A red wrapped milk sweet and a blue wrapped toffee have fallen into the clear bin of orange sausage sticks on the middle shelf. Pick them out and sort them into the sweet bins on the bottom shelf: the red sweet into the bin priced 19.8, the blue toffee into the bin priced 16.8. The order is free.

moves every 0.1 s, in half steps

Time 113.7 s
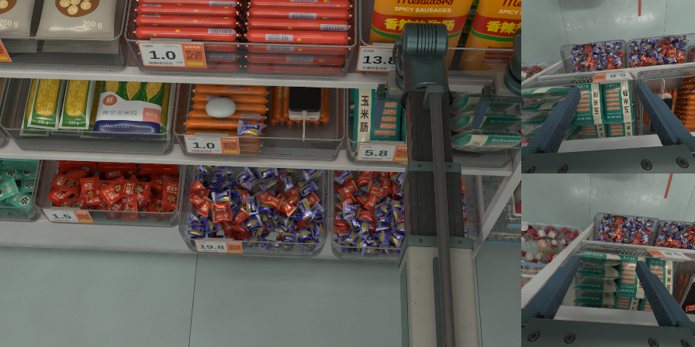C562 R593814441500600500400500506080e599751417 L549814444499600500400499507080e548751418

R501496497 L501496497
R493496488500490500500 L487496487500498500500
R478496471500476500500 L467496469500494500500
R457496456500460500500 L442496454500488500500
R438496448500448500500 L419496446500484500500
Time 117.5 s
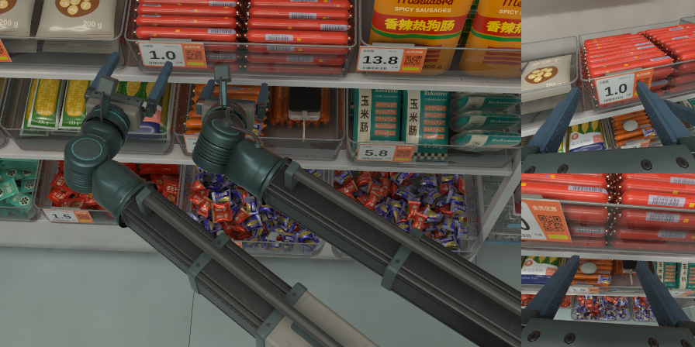C562 R475789449509559580599500489080e491751385 L437771451523530592597500476080e443751377

R501514497e497520499 L502514499e498520501
R502526499e500530500 L501526497e497530499
R502536499e500538500 L501534497e497538499
R503544498e499542503 L502542499e498542501
R503550498e500544504 L502550499e499544503
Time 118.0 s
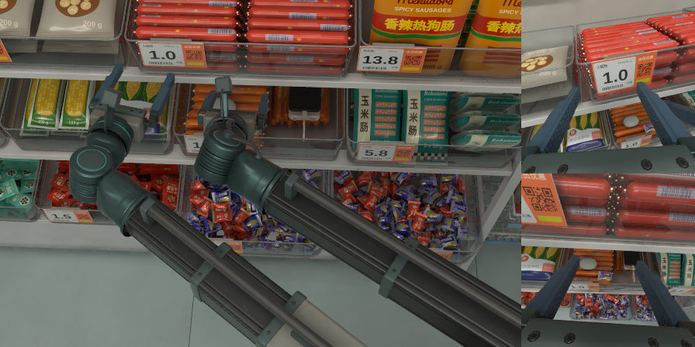C562 R475799449509560580599500489080e491760385 L437780452523531592597500476080e442760377

R502552499e499544505 L503552498e499544503
R502550499e498544504 L503550498e498544501
R501546497e498544501 L502546499e498544501
R501548497e498544501 L502546499e498544501
R501548497e498544501 L501546497e498544501
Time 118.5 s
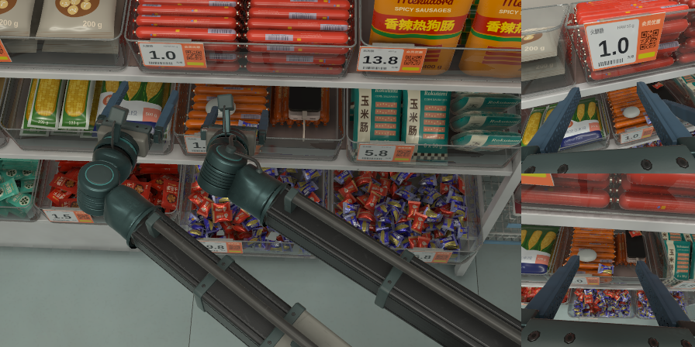C562 R475812449509561579599500489080e491772386 L437794452523532592597500476080e442772378

R503546498e498544501 L502544496e498544501
R502546499e500544500 L502544496e498544501
R502546499e498544501 L502544499e498544501
R502548499e498544501 L502546499e497544502
R501546497e500544500 L502546499e498544501
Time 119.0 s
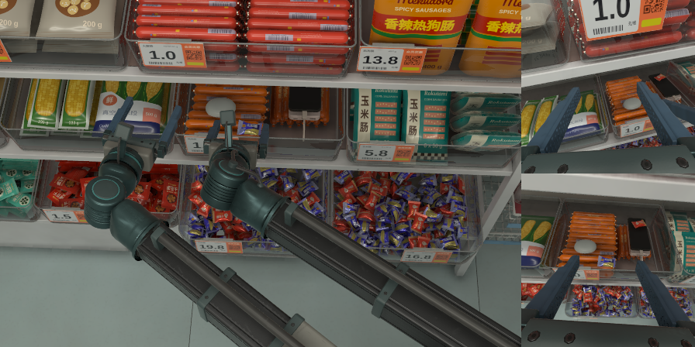C562 R475824449509561579599500489080e491785386 L437806451523532592597500476080e442785378

R501546497e498544501 L502546499e498544501
R501546497e498544501 L502546499e498544501
R502546499e500544500 L502544499e498544501
R502546499e500544500 L501544497e497544499
R502544499e500544500 L501544497e497544499
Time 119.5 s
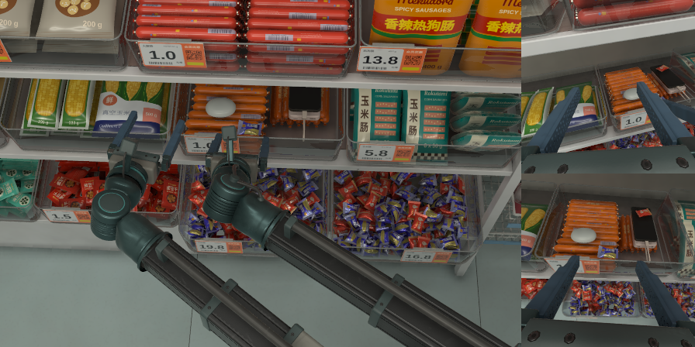C562 R475835449509561579599500489080e491797386 L437817452523532592597500476080e442797378

R502544499e500544500 L503542498e498544501
R502538499e498544497 L503536498e499544498
R501528497e500538496 L502528499e497538499
R501516497e498524497 L501516497e497524499
hold
